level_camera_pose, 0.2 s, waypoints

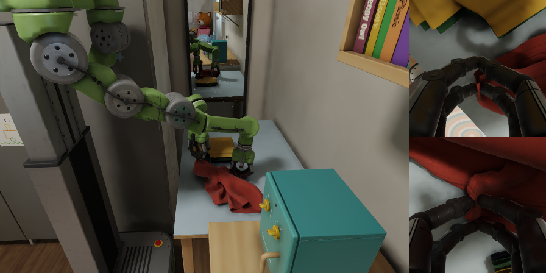R 143 668 862, -5 99 10, -97 -7 22, 1, tips 18 -11 143, 18 7 142, -18 6 142, -18 -6 142. L -37 613 945, 4 100 6, 84 0 -54, 0, tips 19 4 147, 18 -5 147, -18 -6 143, -18 9 146. Base. Camera 1444, -1 48 88, 100 2 0
R536667466495599510403493522001t500500500i500500500m500500500r500500500 L491653486504600506584500446000t500500500i500500500m500500500r500500500 B500500500

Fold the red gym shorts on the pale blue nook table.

R535667466495599510403493522000t500503500i500495499m500497499r500503499 Lt500466474i500547459m500538470r500457466
